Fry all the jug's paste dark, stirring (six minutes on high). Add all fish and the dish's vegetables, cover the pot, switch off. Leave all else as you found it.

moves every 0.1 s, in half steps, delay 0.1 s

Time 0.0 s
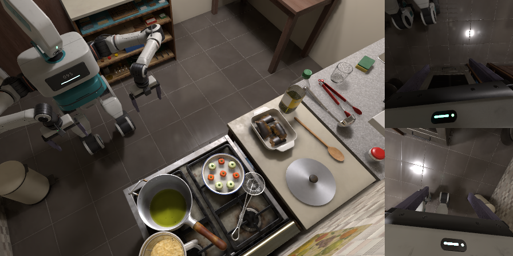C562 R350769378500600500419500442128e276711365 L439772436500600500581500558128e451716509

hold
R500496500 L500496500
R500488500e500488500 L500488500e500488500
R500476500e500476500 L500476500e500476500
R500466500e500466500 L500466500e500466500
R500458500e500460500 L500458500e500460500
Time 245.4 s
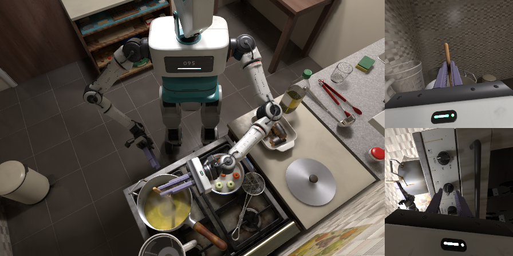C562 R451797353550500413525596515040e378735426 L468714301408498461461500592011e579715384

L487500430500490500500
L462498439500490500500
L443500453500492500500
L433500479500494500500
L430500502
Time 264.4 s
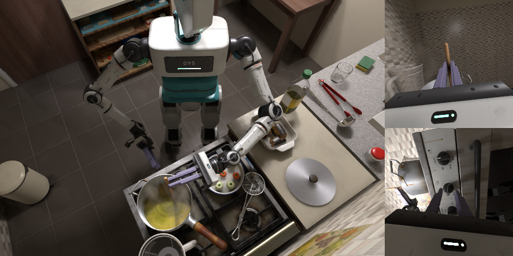C562 R451797353550500413525596515040e378735426 L473713309409484461461500592011e585727391

L431500483500506500500
L440500461
L455500445500498500500
L477500435500494500500
L497500428500492500500
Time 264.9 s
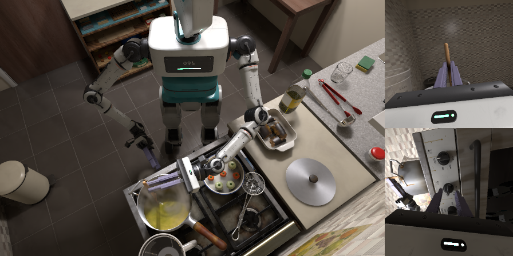C562 R451797353550500413525596515040e378735426 L458713305407484466466500594011e567725385

L521500431500490500500
L539500440501486498500
L557500456500486500500
L569500474500488500500
L572502497500490500500
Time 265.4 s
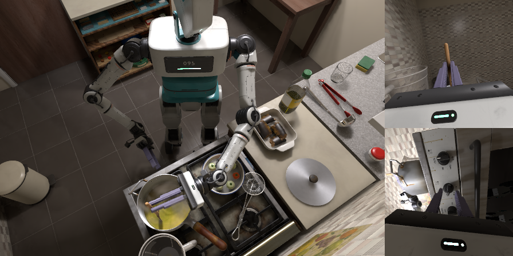C562 R451797353550500413526596515040e378735426 L463713287411484457457500590011e559721382

L567500521500492500500e584516521
L553500545
L536500560500502500500
L510500567500508500500
L484498567499514502500
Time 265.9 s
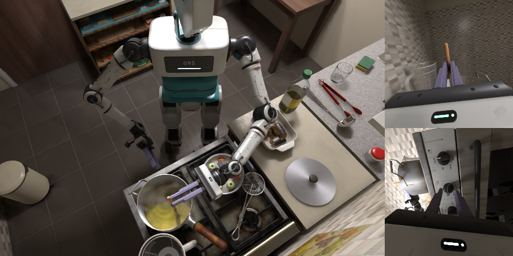C562 R451797353550500413525596515040e378735426 L479713294414485452451500587011e580725388

L457500554499516502500
L441500534500516500500
L434500503500514500500
L442500472500508500500
L471500449500498500500
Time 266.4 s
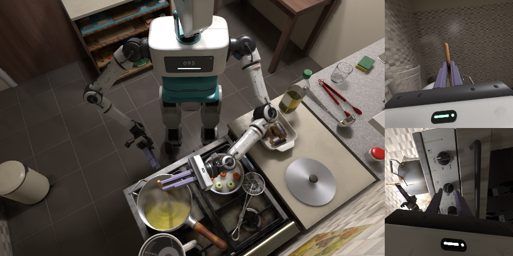C562 R451797353550500413525596515040e378735426 L468713305408484464463500593011e577726388

L505498439501486498500
L540498460500480500500
L555500492500480500500
L542502530500494500500
L510498556500512500500
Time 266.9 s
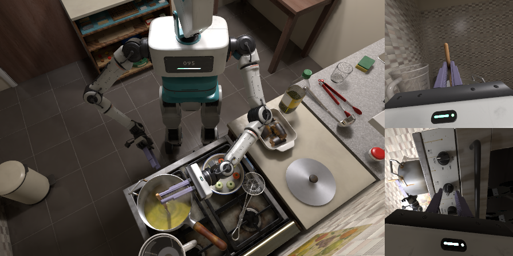C562 R451797353550500413526596515040e378735426 L469713294412484456455500589011e574726387

L470500548500520500500
L443500524500520500500
L438500488
L451500456500500500500
L480498438500490500500
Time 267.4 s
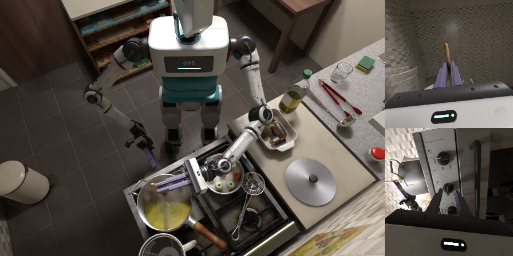C562 R451797353550500413525596515040e378735426 L463713302407485465465500594011e571725385

L510500433500486500500
L539500440500484500500
L558500459500484500500e526496500
L569500485500488500500
L570500509500492500500
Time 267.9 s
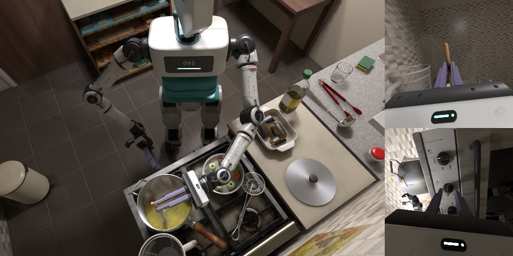C562 R451797353550500413526596515040e378735426 L468713287412484455454500589011e564722383

L562500534
L548500552500502500500
L526500564500506500500
L504500571499510502500
L480500570499512502500
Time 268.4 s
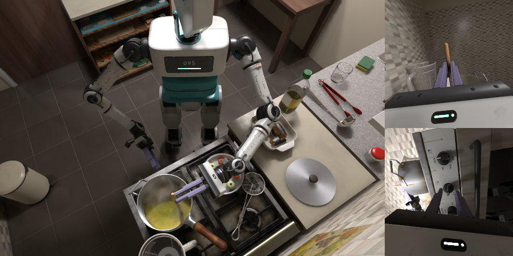C562 R451797353550500413525596515040e378735426 L482713295413485452452500588011e584726390

L462498562500512500500
L443498544500512500500
L437500528500512500500
L460500514500508500500
L488500504
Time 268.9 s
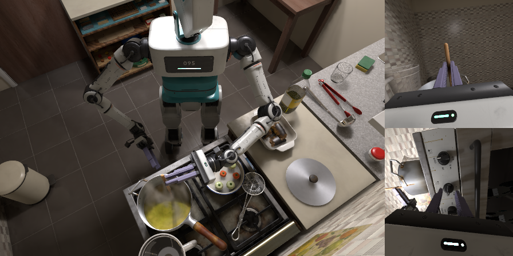C562 R451797353550500413525596515040e378735426 L471713311409484463462500593011e584728391

L500500500
hold
hold
hold
hold
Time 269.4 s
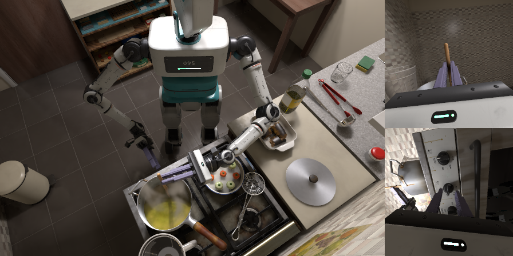C562 R451797353550500413525596515040e378735426 L469713312408484464463500593011e583728391

L471500491500502500500
L443500477500504500500
L439500460
L455502445
L479500435500496500500
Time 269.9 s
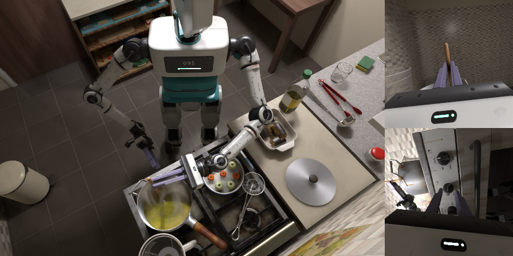C562 R451797353550500413526596515040e378735426 L460713307407484466465500594011e572726386

L500498431500490500500
L524500434500486500500
L546500445500486500500e503484493
L563500467500486500500e538498502
L571500490501486498500
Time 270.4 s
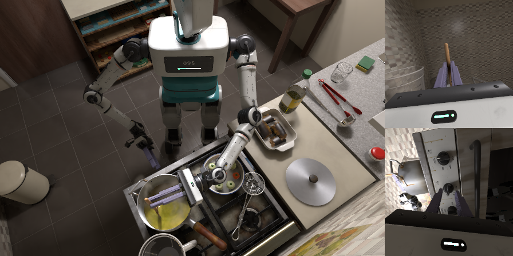C562 R451797353550500413526596515040e378735426 L462713290410484459458500591011e561721382

L563500519500490500500
L549500544
L521500560499506502500
L491500565500514500500
L460500546500520500500
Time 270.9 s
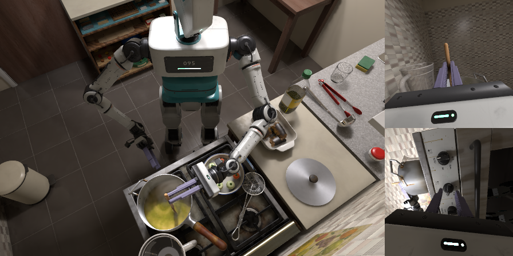C562 R451797353550500413525596515040e378735426 L476713296413484453453500588011e579726388

L441500517500520500500
L450500480500508500500
L475500451500494500500
L518498451500482500500
L549500470500478500500
